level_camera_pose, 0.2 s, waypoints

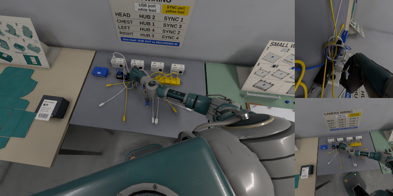R -61 676 495, 7 47 88, -99 -9 13, 0, tips 18 36 106, 19 53 108, 6 43 73, -10 40 65, -21 39 59. Base. Head -18 65. Camera 741, 0 91 41, 100 0 0
R485669374507547588401491513000t500500500i500500500m500500500r500500500l500500500 B500500500 E500500

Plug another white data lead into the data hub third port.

Rt501508496i502492496m500500497r500500497l501501498 B500500499
